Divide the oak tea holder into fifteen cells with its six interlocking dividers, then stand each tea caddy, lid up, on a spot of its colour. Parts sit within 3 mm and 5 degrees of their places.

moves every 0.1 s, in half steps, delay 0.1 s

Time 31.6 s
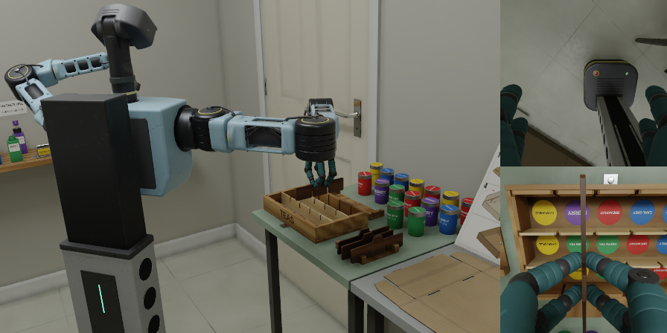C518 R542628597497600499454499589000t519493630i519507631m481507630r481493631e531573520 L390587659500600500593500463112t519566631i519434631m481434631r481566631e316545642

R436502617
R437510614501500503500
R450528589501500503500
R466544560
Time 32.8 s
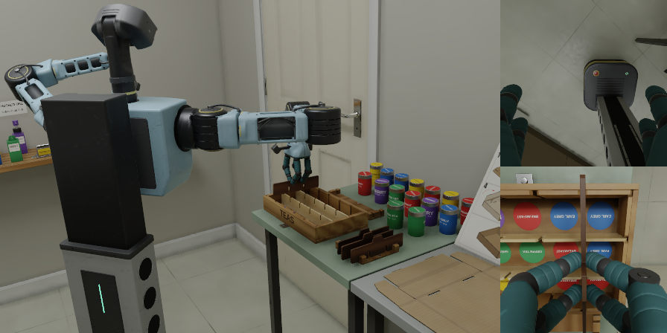C518 R528634623494600499454498589000t519493630i519507631m481507630r481493631e539572548 L390587660500600500593500463112t519566631i519434631m481434631r481566631e316545642

R502522501503502499500
R502526501
R502520501
R503514499
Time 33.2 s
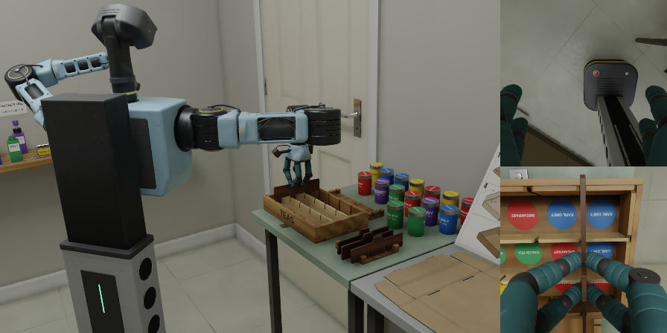C518 R528638624495600500454497589000t519493630i519507630m481507630r481493631e539573548 L390587659500600500593500463112t519566631i519434631m481434631r481566631e316545642

R504508501
R504506501
R500508500503500499500
R499510497504500495500
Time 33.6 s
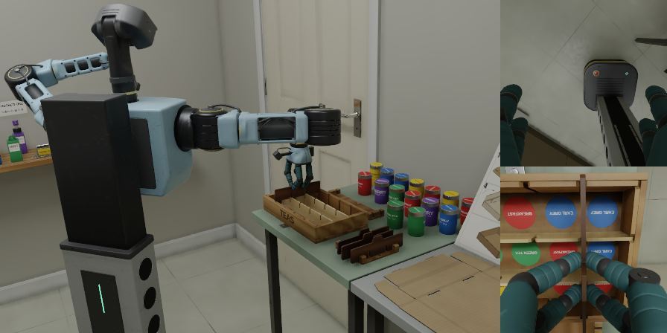C518 R529640624495600500454497589000t519493630i519507630m481507630r481493631e539573548 L390587659500600500593500463112t519566631i519434631m481434631r481566631e316545642

R497512497505500493500t500514492i500476485m500476485r500524485
R497508497t500512494i500479488m500479488r500521488
Rt500514492i500476485m500476485r500524485
Rt500512494i500479488m500479488r500521488
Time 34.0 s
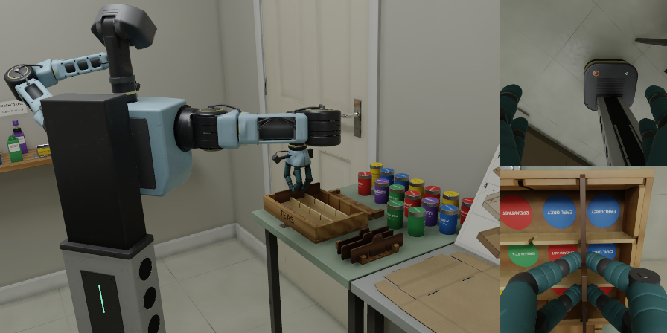C518 R529641624498600503454497589000t519493630i519507630m481507630r481493631e539573548 L390587659500600500593500463112t519566631i519434631m481434631r481566631e316545642

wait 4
R499500497
hold
hold
R499506497501500498500
R497514497501500496500
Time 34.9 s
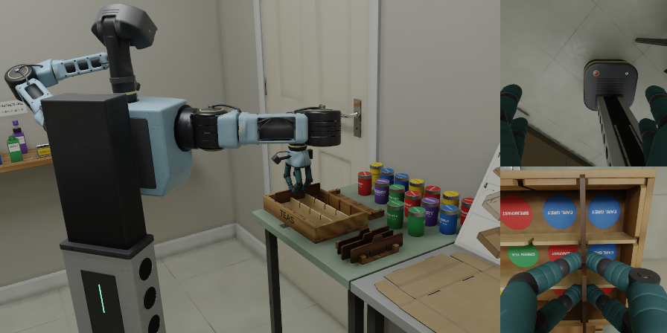C518 R529642624498600503454497589000t519493630i519507630m481507630r481493631e539574547 L390587659500600500593500463112t519566631i519434631m481434631r481566631e316545642

R497522497
R499528497
R499526497
R499522497
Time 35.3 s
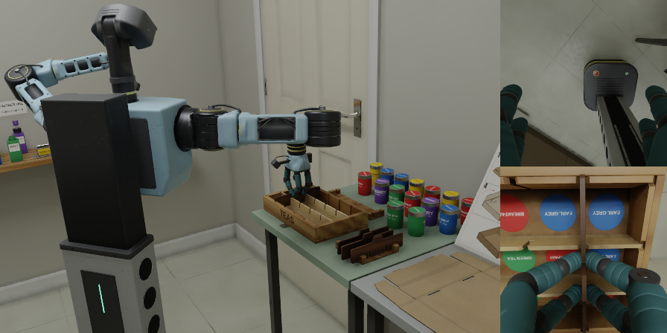C518 R529646623499600503454497589000t519493630i519507630m481507630r481493631e539574548 L390587659500600500593500463112t519566631i519434631m481434631r481566631e316545642

R499514497t500513494i500477486m500477486r500523486
R501508498t500511495i500481489m500481489r500519489
Rt500504498i500493497m500493497r500507497
Rt500499500i500501500m500501500r500499500
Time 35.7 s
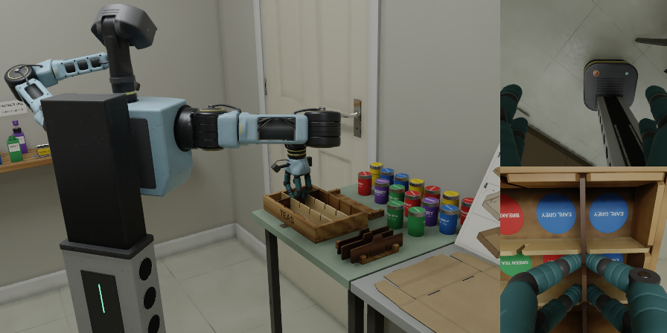C518 R528648623499600503454497589000t519493630i519507630m481507630r481493631e539575548 L390587659500600500593500463112t519566631i519434631m481434631r481566631e316545642

R500498500t500497500i500503500m500503500r500497500
Rt500495500i500505500m500505500r500495500
R500496500t500485501i500515500m500515500r500484500
R499494497t500487501i500513500m500517500r500482500
R499492497m500516499r500482499
